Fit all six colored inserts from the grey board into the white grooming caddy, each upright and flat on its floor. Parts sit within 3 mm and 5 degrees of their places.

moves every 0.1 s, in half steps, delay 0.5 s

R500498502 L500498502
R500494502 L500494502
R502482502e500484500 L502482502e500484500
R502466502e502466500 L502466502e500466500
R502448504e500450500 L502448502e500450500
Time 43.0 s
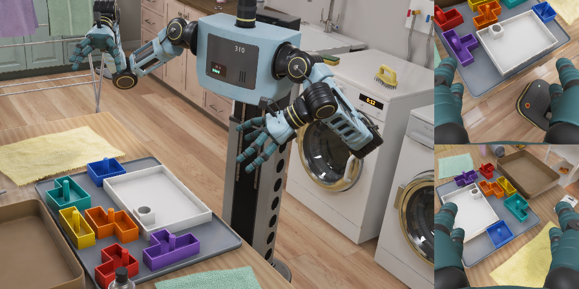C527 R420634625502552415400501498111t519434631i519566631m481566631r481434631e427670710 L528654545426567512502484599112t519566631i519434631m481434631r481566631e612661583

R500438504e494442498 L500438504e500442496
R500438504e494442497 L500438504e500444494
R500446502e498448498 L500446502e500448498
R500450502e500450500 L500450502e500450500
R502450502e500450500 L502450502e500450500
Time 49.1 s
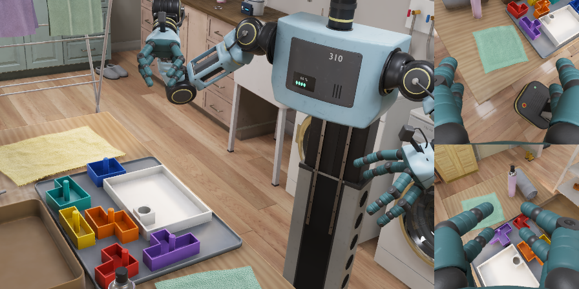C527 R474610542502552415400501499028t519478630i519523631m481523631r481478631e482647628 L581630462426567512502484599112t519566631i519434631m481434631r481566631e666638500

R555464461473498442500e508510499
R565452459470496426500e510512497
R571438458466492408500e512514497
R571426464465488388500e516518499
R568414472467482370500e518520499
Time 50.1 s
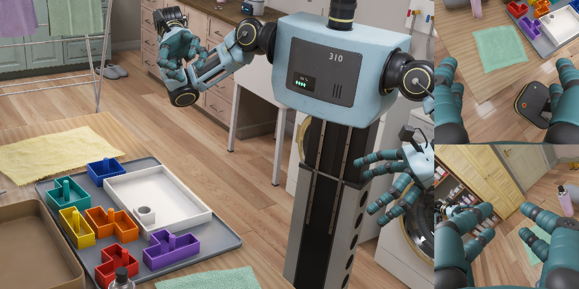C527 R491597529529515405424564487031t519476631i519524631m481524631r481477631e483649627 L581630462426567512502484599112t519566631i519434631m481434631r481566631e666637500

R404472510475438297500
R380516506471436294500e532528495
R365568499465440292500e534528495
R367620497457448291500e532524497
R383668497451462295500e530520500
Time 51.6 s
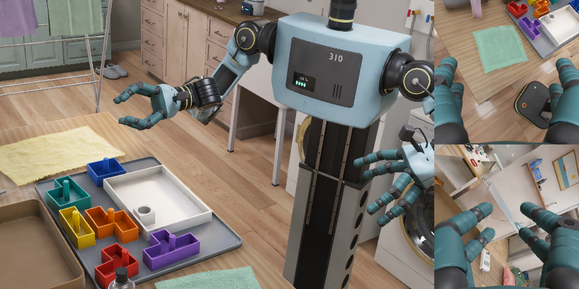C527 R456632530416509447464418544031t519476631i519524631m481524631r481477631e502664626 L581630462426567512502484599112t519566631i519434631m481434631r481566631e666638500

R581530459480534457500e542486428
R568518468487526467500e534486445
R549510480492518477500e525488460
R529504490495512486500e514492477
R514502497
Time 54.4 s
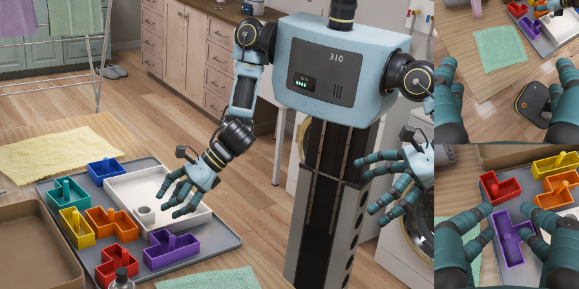C527 R484678510434572479470500595031t519476631i519524631m481524631r481477631e525667592 L581630462426567513502484599112t519566631i519434631m481434631r481566631e666637500

hold
hold
R498510502
R500522502498498500500t500506500i500495500m500495500r500505500
R500528504
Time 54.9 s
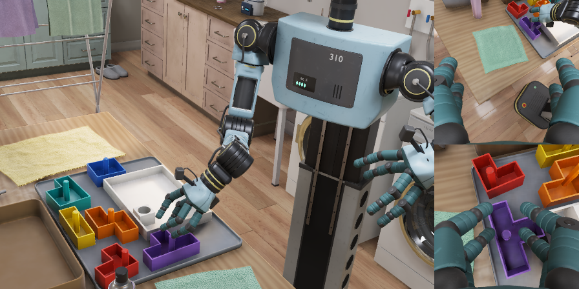C527 R484691510434572479470500595031t519476631i519524631m481524631r481477631e525669596 L581630462426567513502484599112t519566631i519434631m481434631r481566631e666638499

R500528504t500506500i500495500m500495500r500505500
R500524504t500506500i500495500m500495500r500505500
R500518502t500506500i500495500m500495500r500505500
Rt500506500i500495500m500495500r500505500
Rt500506500i500495500m500495500r500505500
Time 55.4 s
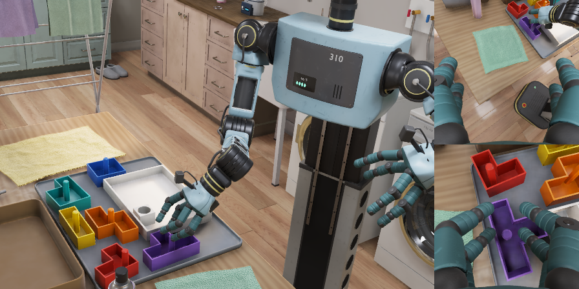C527 R484693510434572478469500595026t519479631i519522631m481522631r481479631e525669596 L581630462426567513502484599112t519566631i519434631m481434631r481566631e666638499

Rt500506500i500495500m500498500r500505500
Rt500506500i500495500m500500499r500500499
Ri500495500m500500499r500500499
Ri500495500
Ri500495500
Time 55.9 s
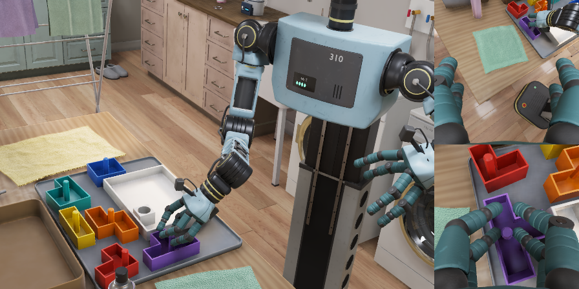C527 R484698510434572478469500595009t519489631i519514631m481515631r481485631e526669598 L581630462426567513502484599112t519566631i519434631m481434631r481566631e666638499

Rt500503498i500497498m500497499r500504499
Rt500505497i500496497m500495498r500506498
Rt500505498
Ri500495498m500495499
hold
hold
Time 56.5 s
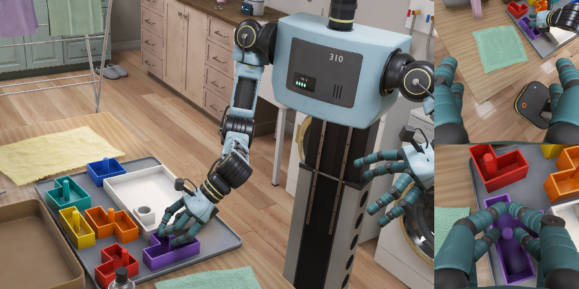C527 R484698510434572478469500595000t519494632i519508632m481515631r481485631e526669598 L581630462426567513502484599112t519566631i519434631m481434631r481566631e666638499

hold
R498488504t500503498i500495498
R498474504
R500450502502500502500i500496498
R500432504502498504500t500502499e491494487
R495430516504486504500e481498508
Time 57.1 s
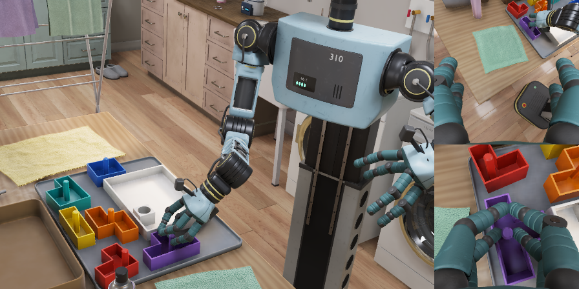C527 R484698510434572478469500595000t519496631i519509631m481515631r481487631e526669598 L581630462426567513502484599112t519566631i519434631m481434631r481566631e666638499

R489442533504474504500e471506536
R484462545504464502500
R482478552502460502500
R482490552502458502500
R484496549500456502500
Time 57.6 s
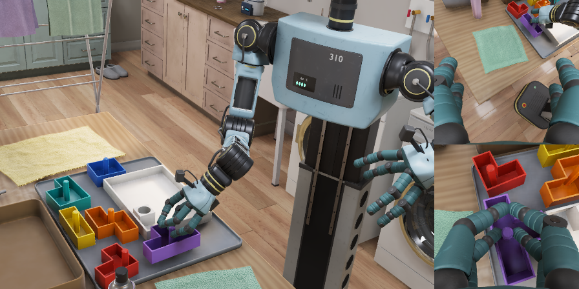C527 R484692510433571478468499595000t519496630i519509631m481515631r481487631e525669596 L581630462426567513502484599112t519566631i519434631m481434631r481566631e666638499

R484498549500456500500
R484498549500458500500t500502499e457482592
R482498550500458500500e453474592
R482500550500458500500e453466592
R482500552500458500500e453458590
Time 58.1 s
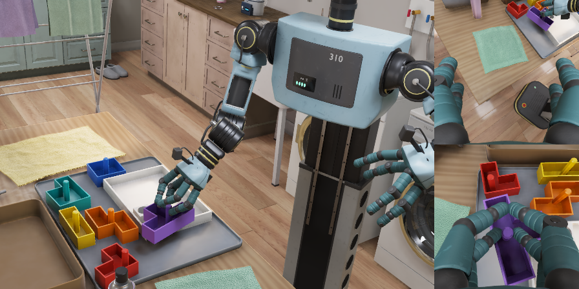C527 R481682519440571463444496583000t519496631i519509631m481515631r481487631e519670610 L581630462426567513502484599112t519566631i519434631m481434631r481566631e665638499

R484500551500458500500
R484500551500458500500
R484498549500458500500
R484498549500458500500t500502499
R484498549500456500500i500497498
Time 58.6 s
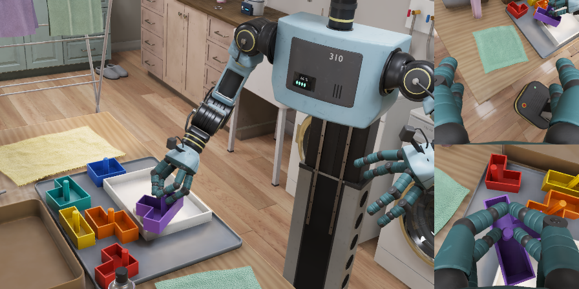C527 R478682528454571446422496562000t519496631i519509631m481515631r481487631e510666632 L581630462426566513502484599112t519566631i519434631m481434631r481566631e666638500

R484500551500456500500
R484500551500458500500
R486500549500458500500i500497499
R486500547500458500500
R486502545500460500500
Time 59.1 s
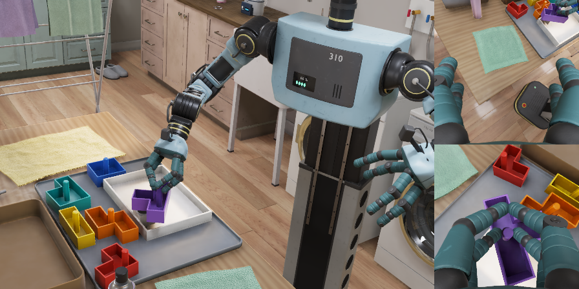C527 R475682540476571433405496529000t519496631i519509631m481515631r481487631e500653651 L581630462426566513502484599112t519566631i519434631m481434631r481566631e665638500

R485504543500464500500
R489508537500468500500e498486506
R492510529500474500500
R496512520500482500500
R499512514500490500500
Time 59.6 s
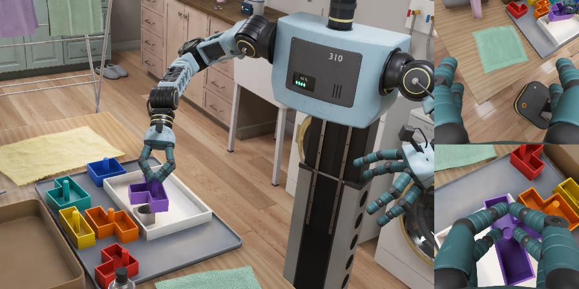C527 R472682551500571429400496496000t519496630i519509630m481515631r481487631e491633663 L581630462426567513502484599112t519566631i519434631m481434631r481566631e665638500

R501508508500494500500
R502502504
hold
hold
hold
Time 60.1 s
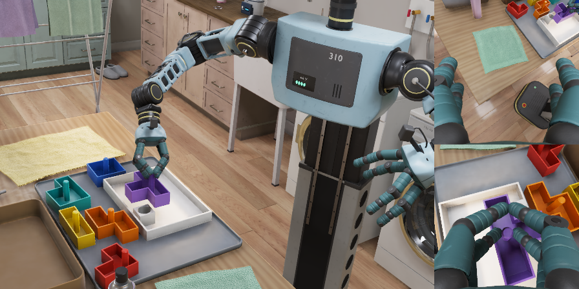C527 R469684558516571431404496474000t519496630i519509630m481515631r481487631e491629665 L581630462426567512502484599112t519566631i519434631m481434631r481566631e665637500

hold
R502498500
hold
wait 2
R504500502498502500500
R506502502498504498500
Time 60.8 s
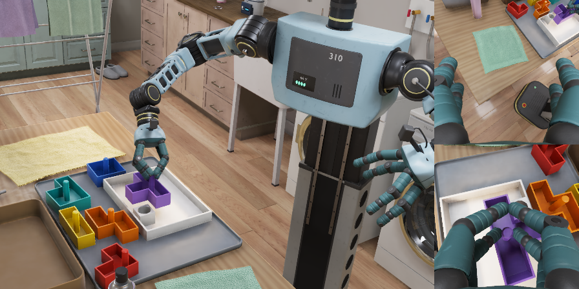C527 R469685559518571432405496470000t519496630i519509630m481515631r481487631e491630664 L581630462426567512502484599112t519566631i519434631m481434631r481566631e665637500

R506504502498504498500
R504508502i500496499
R502514502
R500520502
R500526502
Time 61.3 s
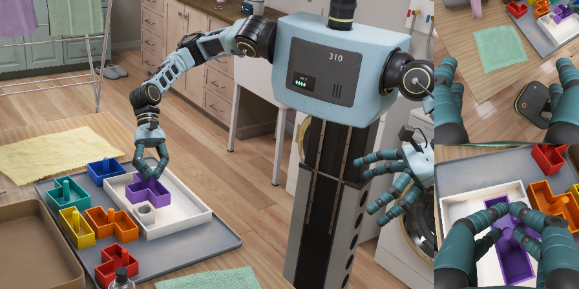C527 R469685559518570431405496470000t519496630i519509630m481515631r481487631e491630664 L581630462426567512502484599112t519566631i519434631m481434631r481566631e665637500

R500530502
R500530500
R500530500
R502526500e495506492
R502520500
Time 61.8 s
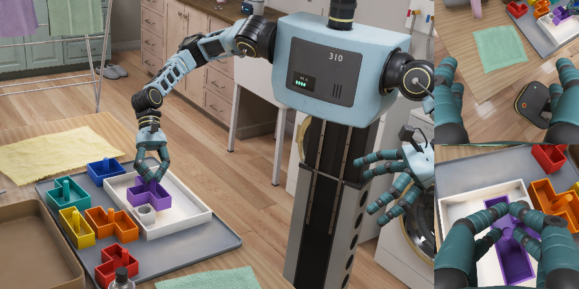C527 R470688559518570430404496472000t519496630i519509631m481515631r481487631e492631664 L581630462426567512502484599112t519566631i519434631m481434631r481566631e665637500

hold
hold
R502500502
hold
hold
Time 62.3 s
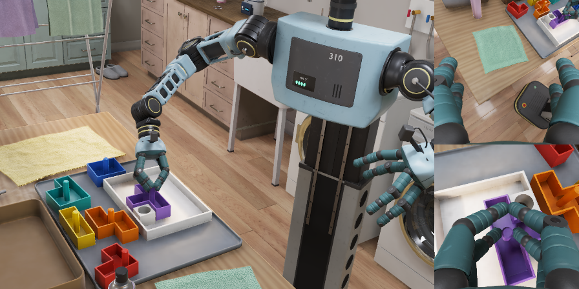C527 R470695559518570430404497472000t519496630i519509631m481515631r481487631e492634663 L581630462426567512502484599112t519566631i519434631m481434631r481566631e665637500

Rt500500499i500498499m500496499r500503499
Rt500493501i500504500m500500499r500499500
Rt500485501i500511501m500505500r500494501
Rt500484501i500513501m500506500r500493501
Rm500505500r500494500
Rt500496500i500505500
hold
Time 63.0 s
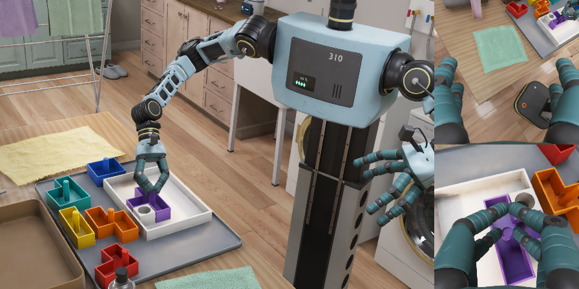C527 R470696558517570430404496472000t519495630i519509631m481515631r481487631e492634662 L581630462426567512502484599112t519566631i519434631m481434631r481566631e665637499

R500500502i500500499
R500490502i500499500
R500474502
R493456493t500498500i500502500m500502500r500497500
R478446478500502498500
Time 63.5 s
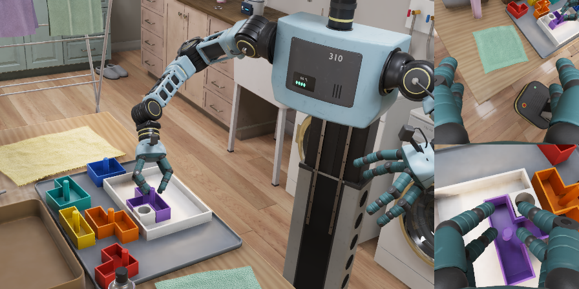C527 R470696558518570430404496472027t519478631i519521631m481521631r481480631e492634662 L581630462426567512502484599112t519566631i519434631m481434631r481566631e665637499

R460450457502504498500m500502500
R443462438504504498500
R432478427504506500500
R426492424504508500500
R432504425504508500500
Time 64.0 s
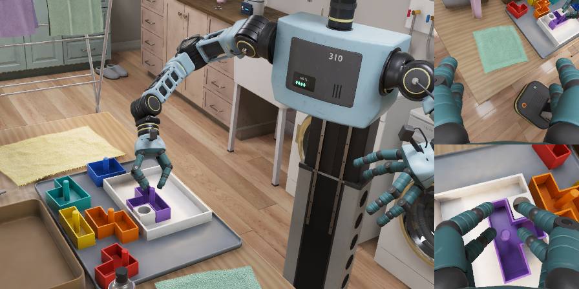C527 R469692558517570431404496472027t519478632i519521631m481521631r481479631e491632663 L581630462426567512502484599112t519566631i519434631m481434631r481566631e665637499

R438514431504506500500
R453522444
R469528462502504500500
R484526479
hold
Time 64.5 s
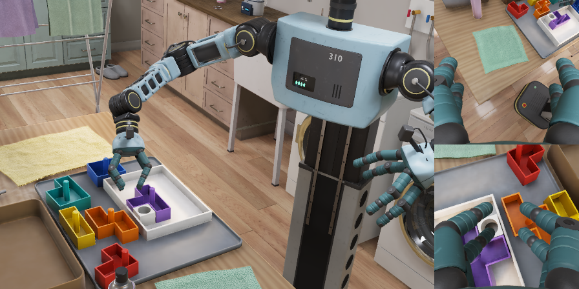C527 R455685543516572432403499476030t519476632i519523631m481523631r481476631e482634650 L581630462427567512502484599112t519566631i519434631m481434631r481566631e665637499

hold
hold
hold
hold
R500512502
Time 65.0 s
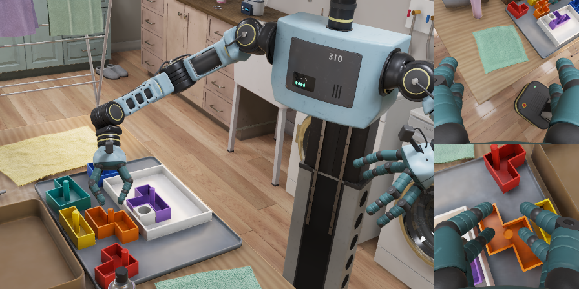C527 R446691533515573433402501479030t519476632i519523631m481523631r481476631e480643634 L581630462426567512502484599112t519566631i519434631m481434631r481566631e666638500

R500522502t500506500i500495500m500495500r500505500
R500530502
R500530502t500506499i500495500m500495500r500505500
R500524502t500506499i500495500m500495500r500505500
R500518502t500506500i500495500m500495500r500505500
Ri500495500m500495500r500505500
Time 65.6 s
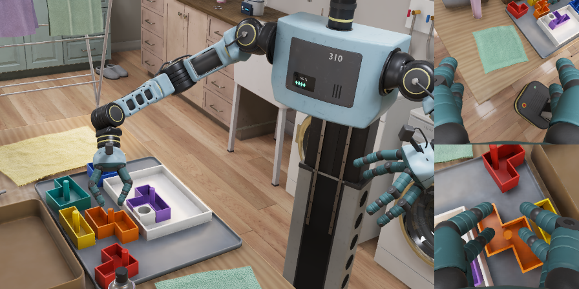C527 R446691533514573433402500479030t519476632i519523631m481523631r481476631e480643633 L581630462426567512502484599112t519566631i519434631m481434631r481566631e666638500

Rt500504500i500495500m500495500r500505500
Rt500505500i500495500m500498500r500502500
Rt500505500i500495500m500500499r500500499
Rt500505500i500495500m500500499r500500499
Rt500504500i500495500
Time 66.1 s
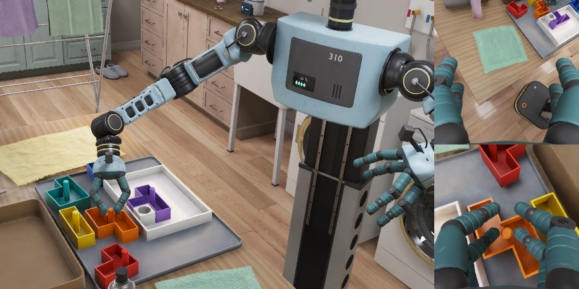C527 R445697533514573433402500479015t519485631i519517631m481517631r481483631e481645632 L581630462426567512502484599112t519566631i519434631m481434631r481566631e666638500

Rt500503500i500495500
Rt500503499i500496498m500495499r500505499
Rt500503498
hold
Ri500496498
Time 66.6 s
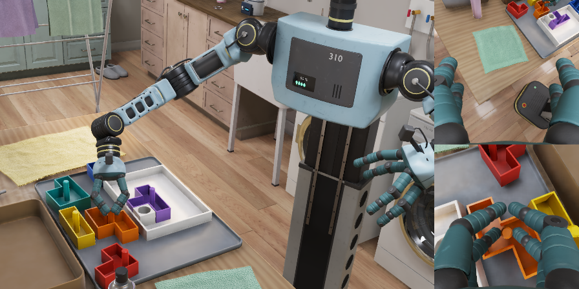C527 R445698533514573433402500479000t519493631i519509631m481515631r481485631e481646631 L581630462426567512502484599112t519566631i519434631m481434631r481566631e666638500

Rt500502499r500504498
Rm500496498
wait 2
R502488502
R502472502m500496499
R502448502
R506426503
R526412518
R553412532
